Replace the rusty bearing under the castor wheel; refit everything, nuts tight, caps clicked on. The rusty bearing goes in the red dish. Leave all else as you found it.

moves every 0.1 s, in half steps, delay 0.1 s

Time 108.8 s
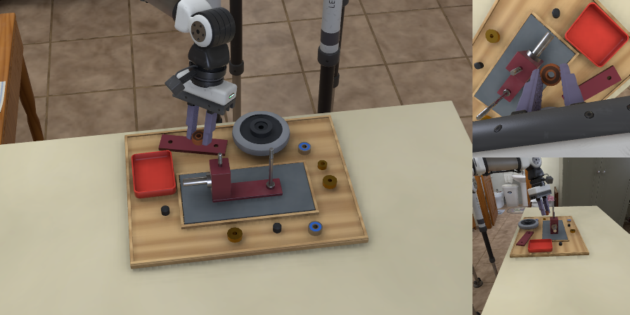C547 R475774518486596476414501552025e429721605

R406578519509524494500
R426578516509524494500
R453564511507522494500
R479544507505516497500
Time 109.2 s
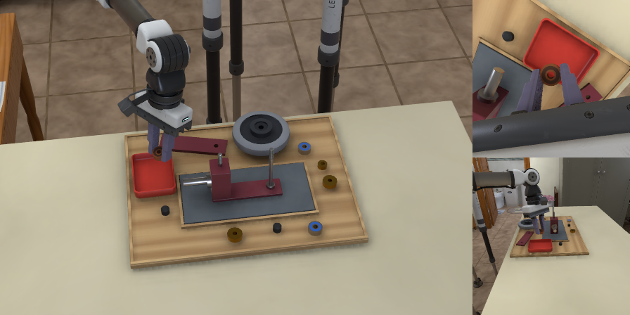C547 R456789522487598485424500565025e425729613

R494522501
R500506500500504500500
hold
hold
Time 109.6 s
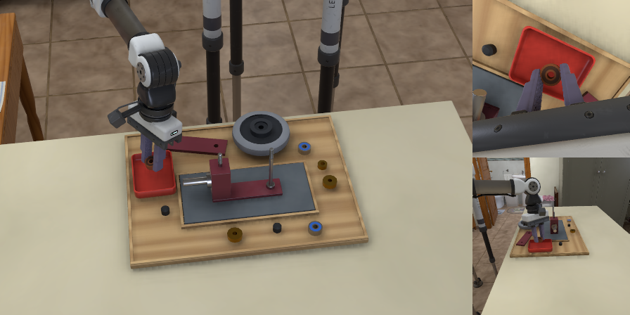C547 R453795523488599488429500571025e425732613

hold
R499512496
R501526494
R501536496
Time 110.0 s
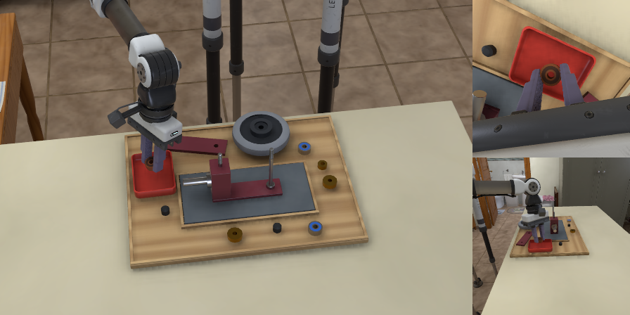C547 R453796523488599488430500571025e425732613

R502532500
R500524500
R500518500500500500513
hold
